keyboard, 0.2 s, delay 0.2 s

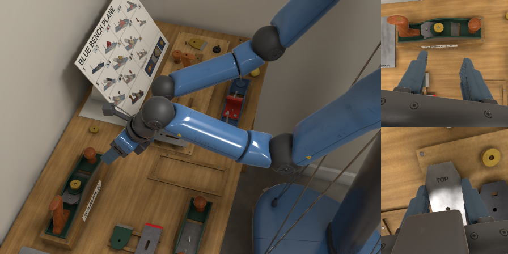R -123 1229 914, -20 98 6, 30 1 96, 50. L -201 1017 690, -57 82 8, 43 21 88, 50. Base. Camera 1269, 0 80 60, 100 0 0

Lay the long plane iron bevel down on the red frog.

R> d28 r17 w38 k6 q10 x6
